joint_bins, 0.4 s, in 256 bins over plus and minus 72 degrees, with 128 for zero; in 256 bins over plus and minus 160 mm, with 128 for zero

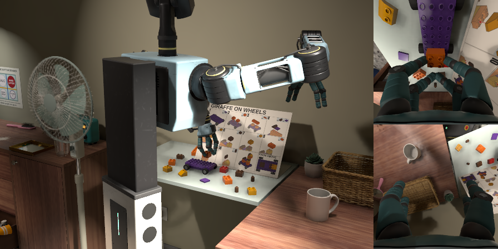R joints 113 52 -99 94 -75 98 132, 491 -256 388, 0 0 -100, 0 100 0, 112, tips 19 -66 131, 19 66 131, -19 66 131, -19 -66 131. L joints 92 52 -126 110 -99 43 78, 419 177 93, 7 -23 -97, 95 31 0, 25, tips 19 20 130, 19 -21 131, -19 -5 130, -19 5 130. Torso joints 761. Base. Camera -842 -1188 721, 61 75 -26, 77 -64 0

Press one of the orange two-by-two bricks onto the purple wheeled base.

127 128 128 129 128 127 128 255 128 128 128 128 128 128 128 128 128 128 128 128 123 129 133 126 126 129 127 23 128 128 128 128 128 128 128 128 128 128 128 128 131 128 128 128
